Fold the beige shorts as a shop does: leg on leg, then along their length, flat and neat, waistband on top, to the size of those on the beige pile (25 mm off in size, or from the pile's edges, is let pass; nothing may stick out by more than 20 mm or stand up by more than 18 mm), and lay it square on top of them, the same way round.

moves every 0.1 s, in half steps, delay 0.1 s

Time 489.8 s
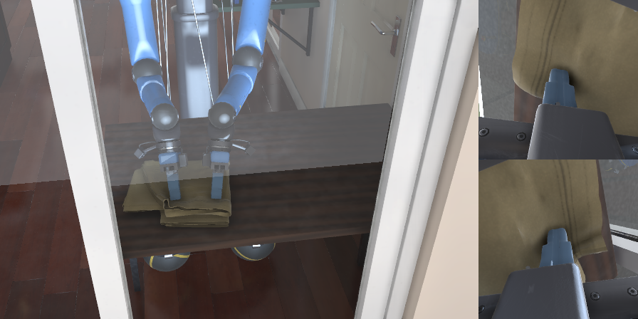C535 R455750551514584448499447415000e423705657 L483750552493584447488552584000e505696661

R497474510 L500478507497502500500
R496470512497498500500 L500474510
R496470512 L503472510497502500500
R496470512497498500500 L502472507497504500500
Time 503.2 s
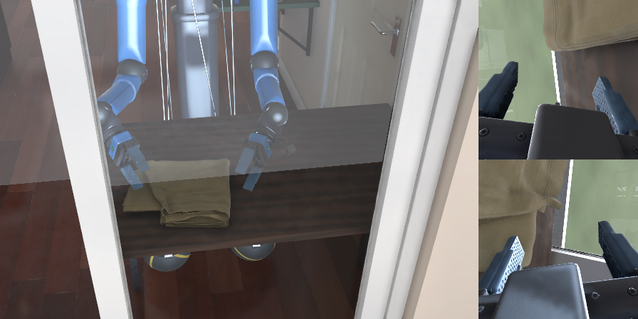C535 R433734553557550435533414462093e408711670 L503739559461547421521588542094e519709685

R503496500511508496497
R505494496520516493493
R506494495524520491500
R506494495526520489490
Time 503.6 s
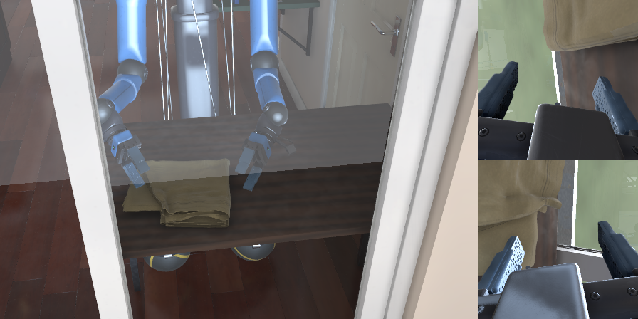C535 R434733552554555436526417451086e408710669 L503739559461547421521588542094e519709685

R506494495524520491500
R505496496524522491496
R505496496524522491500
R508494496524522491496
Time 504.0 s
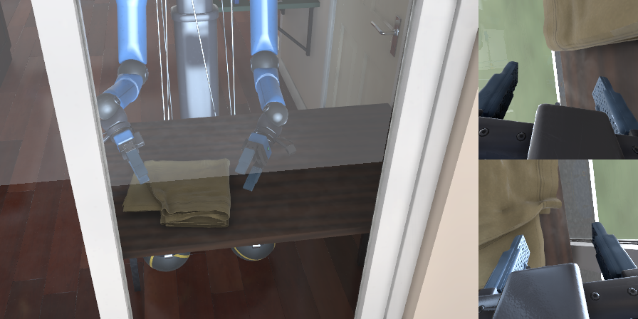C535 R435732551548563439510427433079e410709666 L503739559461547421521588542094e519709685

R508496496524522491500
R506498495523522490496
R509496494523522490500
R508496496522524491496
